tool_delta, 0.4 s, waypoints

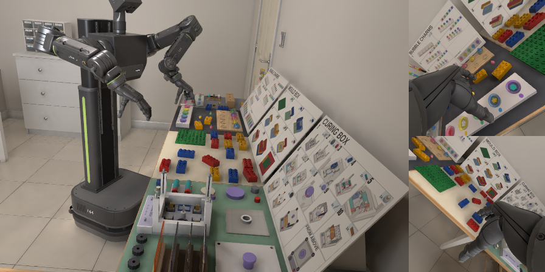R -219 348 1033, 0 100 0, 100 0 6, 81, tips 13 -10 103, 18 89 104, 3 90 105, -11 90 102, -24 88 86. L -63 418 1504, 0 100 0, -100 0 1, 55, tips 12 6 104, 15 -86 105, 5 -37 70, -8 -34 56, -18 -33 50. Base. Camera 515, 3 36 93, 100 -8 0

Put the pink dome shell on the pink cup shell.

R500500500t500500500 L500499500500500500503t500500499i497500500m500500493r500500500l500500500 B500500500
